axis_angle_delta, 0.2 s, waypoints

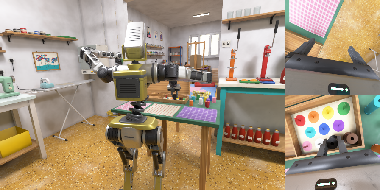R 485 -225 62, 41 -10 -91, -23 -97 0, 30. L 413 280 243, 0 0 -100, 0 100 0, 110. Base. Camera -854 -284 399, 94 26 -23, 26 -97 -5

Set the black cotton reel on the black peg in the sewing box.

right position: 0.0 0.0 -0.5; gripper: 2.5
left position: 0.0 0.0 0.0
base: 0.0 0.0 0.0
